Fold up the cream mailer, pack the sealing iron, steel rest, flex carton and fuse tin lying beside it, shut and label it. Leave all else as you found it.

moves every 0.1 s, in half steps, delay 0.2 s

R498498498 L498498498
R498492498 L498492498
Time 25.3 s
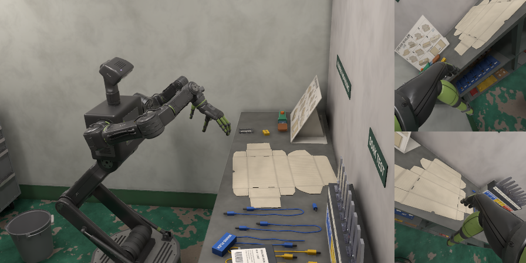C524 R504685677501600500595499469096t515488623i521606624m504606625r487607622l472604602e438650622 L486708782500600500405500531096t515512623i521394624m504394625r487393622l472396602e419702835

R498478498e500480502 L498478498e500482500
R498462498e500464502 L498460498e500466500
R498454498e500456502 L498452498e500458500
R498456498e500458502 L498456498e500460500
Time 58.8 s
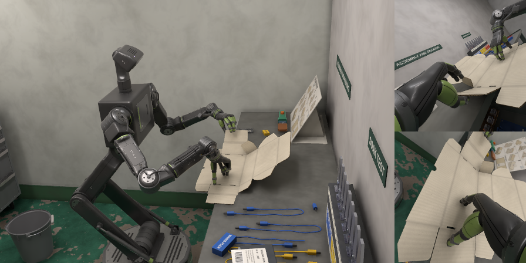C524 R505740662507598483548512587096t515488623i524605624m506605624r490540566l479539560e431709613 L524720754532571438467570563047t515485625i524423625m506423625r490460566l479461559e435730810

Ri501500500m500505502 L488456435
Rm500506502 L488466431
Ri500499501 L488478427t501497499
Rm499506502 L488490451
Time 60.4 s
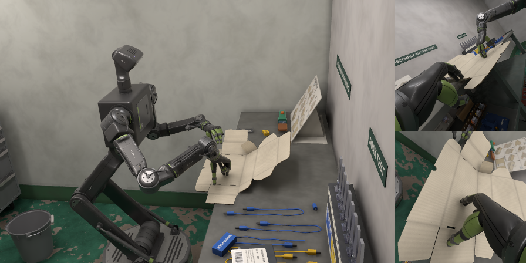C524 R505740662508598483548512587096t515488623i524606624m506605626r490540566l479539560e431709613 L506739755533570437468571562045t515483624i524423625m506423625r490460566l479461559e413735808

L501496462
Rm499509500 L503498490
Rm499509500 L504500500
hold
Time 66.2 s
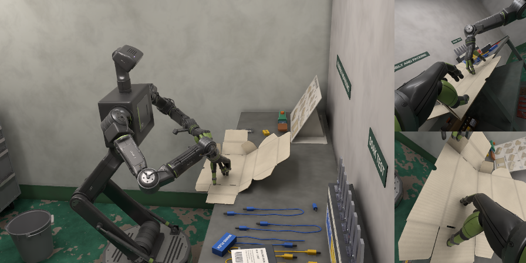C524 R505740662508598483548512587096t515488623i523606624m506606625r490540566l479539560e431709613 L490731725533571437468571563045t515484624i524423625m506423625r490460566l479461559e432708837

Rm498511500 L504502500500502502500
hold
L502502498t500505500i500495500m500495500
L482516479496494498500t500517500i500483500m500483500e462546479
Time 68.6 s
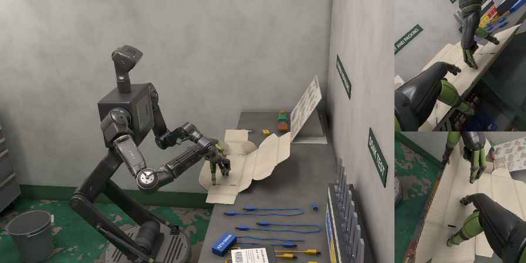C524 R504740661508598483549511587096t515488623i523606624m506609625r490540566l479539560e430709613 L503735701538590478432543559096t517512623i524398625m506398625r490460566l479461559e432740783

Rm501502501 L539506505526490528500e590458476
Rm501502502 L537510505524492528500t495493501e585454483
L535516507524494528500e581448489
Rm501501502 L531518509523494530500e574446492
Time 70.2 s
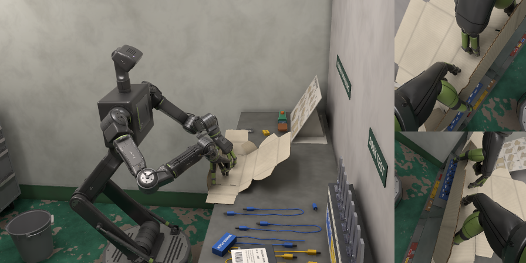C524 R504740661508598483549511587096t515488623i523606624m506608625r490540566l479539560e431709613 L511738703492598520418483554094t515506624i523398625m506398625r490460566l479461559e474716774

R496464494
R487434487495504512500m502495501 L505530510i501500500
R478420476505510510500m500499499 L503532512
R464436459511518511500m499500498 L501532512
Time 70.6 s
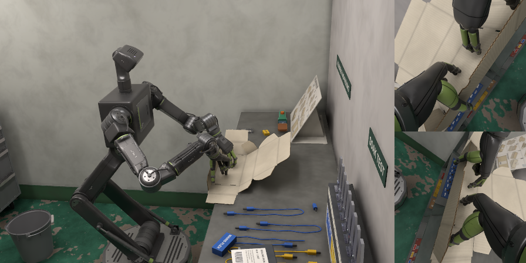C524 R503734660503598480549516586096t515488623i523606624m507607628r490540566l479539560e433707613 L512738703493598519418483554091t516505624i523399626m506398625r490460566l479461559e474716774

R455454448517522513500 Li501498499
R451466444519524514500
R451470448519524514500 L501534510
R450482458517524515500 Li501498500
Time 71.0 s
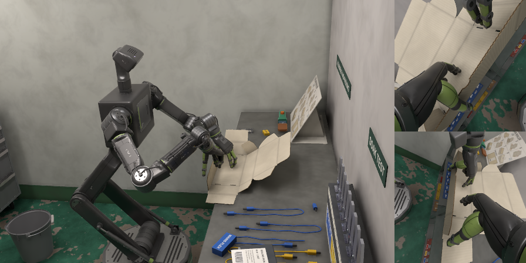C524 R493722651494599491559511580096t515488623i523606624m507606626r490540566l479539560e427702605 L511738703493598519418484554091t516505624i524399625m507397625r490460566l479461559e474716774

R449494468517524515500
R448502476517524515500 Lm500501501
R446506479517526515500
R446508479515526515500 L503534510t498499500i501497499
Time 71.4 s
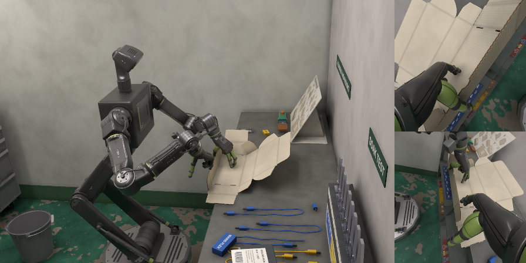C524 R480718643484598507572507569096t515488623i523606624m507606626r490540566l479539560e412699597 L511738703493598519417484554092t516505624i523399626m506397625r490460566l479461559e474717774

R448508480515524515500 L501536510
R469506489511516511500 Lm500502501
hold
Li502496499
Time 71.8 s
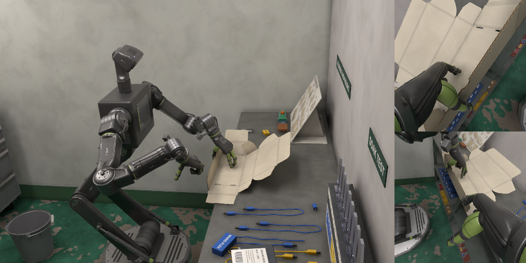C524 R468719639477595521583508555096t515488623i523606624m507606626r490540566l479539560e394693592 L511738703493598519417484554091t515504624i523399626m506397625r490460566l479461559e474717774

hold
hold
Lm500503502
hold
R508502501 Lt499500500i503496498
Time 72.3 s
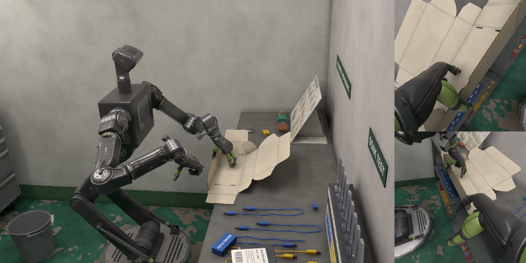C524 R467719639476595522583508555096t515488623i523606624m507606626r490540566l479539560e392692591 L511738703494598519417484554091t515504624i523399626m506397625r490460566l479461559e474717774

R510502503 Li503495498
hold
R504502502
hold
hold
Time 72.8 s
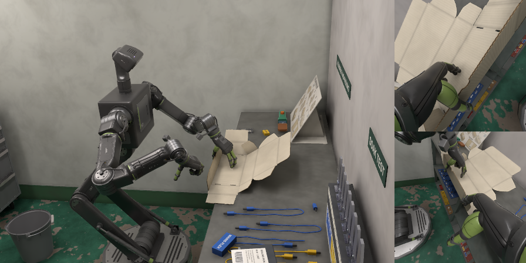C524 R468719639476595522583508555096t515488623i523606624m507606626r490540566l479539560e393692592 L511738703494598519417484554091t515504624i523398625m506397625r490460566l479461559e474717774

Li503495499m500503502
R508514499500502502500 Lt500500501
R512536497504506504500
R514552497506510505500 Lm500503502
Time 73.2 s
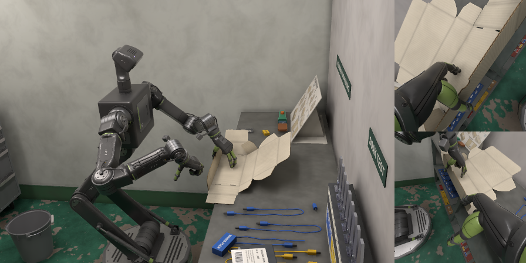C524 R468720639476595522583508554096t515488623i523606624m507606626r490540566l479539560e393692592 L511738703494598519417484554093t515505624i525396625m506397625r490460566l479461559e474717774

R514558499507510507500 Li499500500
R524544496507510507500 Li499501500
R543518492504508506500
R556498495507510507500 Li499502501
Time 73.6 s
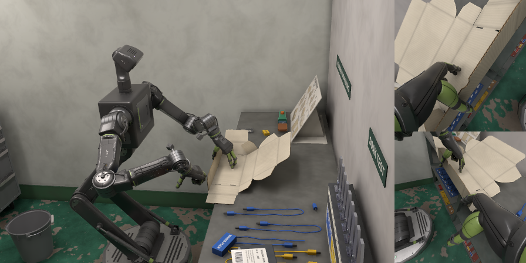C524 R470731639474592529586509549096t515488623i523606624m507606626r490540566l479539560e392696593 L511738703494598519418484554096t515509624i526394624m506398625r490460566l479461559e474716774

R556494503511518511500
R551498512515524513500 Li499503501
R546498522515526515500m499502499 Li498503501m500502502
R541498533515526515500
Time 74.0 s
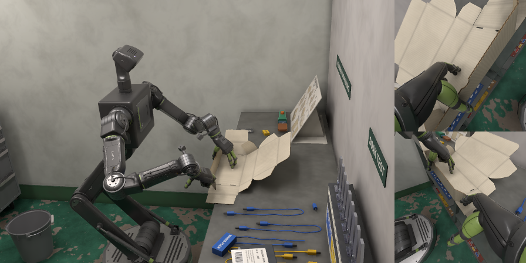C524 R481731638471588539591512540096t515488623i523606624m507605626r490540566l479539560e401702597 L512738703493598519418484554096t515508624i525395625m506398625r490460566l479461559e474716774

R536498543515526515500 Li498504501
R529500552517526515500 Lt501496501m500501502
R517500557517526515500i501503499m500499500
R503500558515524515500i501503499 Li499504501
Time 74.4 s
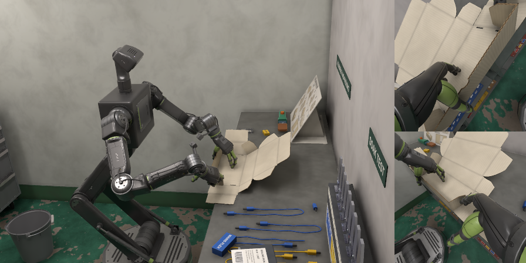C524 R489731646472579555596518523096t515488623i523603625m506607625r490540566l479539560e408706600 L512738703493598519418484554096t514508624i524396625m506398625r490460566l479461559e474716774

R491498555515524515500 Lt501497500
R478502552515522515500i502502499
R468504547511516511500 Li499505502m501500502
R477490532505508514500i501500500 Lt501498501
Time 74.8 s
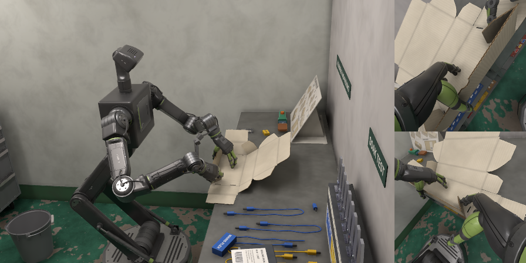C524 R489730658475569568596526509096t515488623i523606624m506606625r490540566l479539560e407710603 L512738703493598519418484554094t515507624i524396625m506399625r490460566l479461559e474716774

R505464510496500526500i500497501
R526446498491494535500m501498501
R534440493489492537500i500498501 Li500504501m501500502
R533442491491496535500 Lt500496501
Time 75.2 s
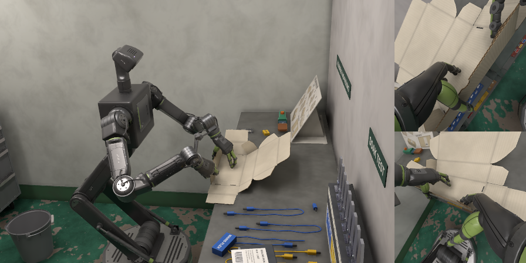C524 R485725664470563572591541502096t515488623i524606623m506608625r490540566l479539560e408709603 L512738703494598519417484554095t516508624i523398626m506398625r490460566l479461559e474717774

R535444485495502533500 Lt499496501
R534458477500512528500
R535474469508524519500 Lm500499502
R535486465511532513500 Lm500498501
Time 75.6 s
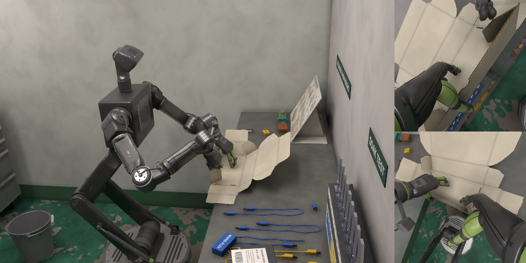C524 R492713661455556569578563499096t515488623i524605624m506606625r490540566l479539560e427701605 L512738703494598519418484554094t516508624i523398626m507398625r490460566l479461559e474716774

R535490463511534511500 Li500503500
R537494461511534511500
R539498461513534511500
R542506456515534511500 Lt499497500i501503501m500498501
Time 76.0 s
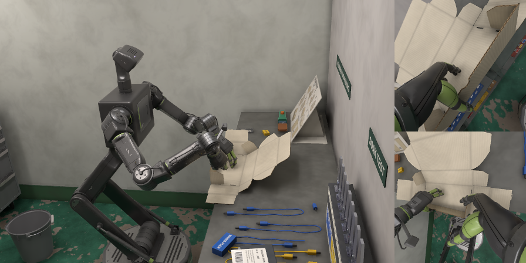C524 R499709653468546583569571487096t515488623i524605624m506606625r490540566l479539560e429699605 L512738703494598519417484554094t515507624i523398625m506398625r490460566l479461559e474716774

R548516448515534509500
R552522445513534509500
R554524445515534509500 Lm500497501
R554524445515534509500
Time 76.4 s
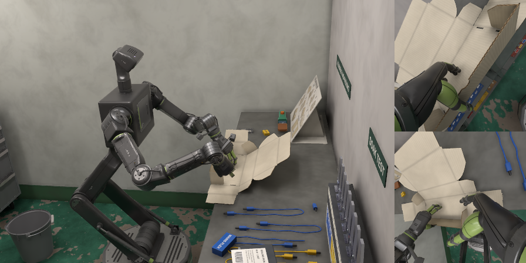C524 R509710642488534593559578479096t515488623i524605624m506606625r490540566l479539560e428699605 L512738703494598519417484554092t515505624i523398625m506398625r490460566l479461559e474717774

R554528445515534509500
R553546457511526507500
R546574478504514504500
R537572511 Li502503501
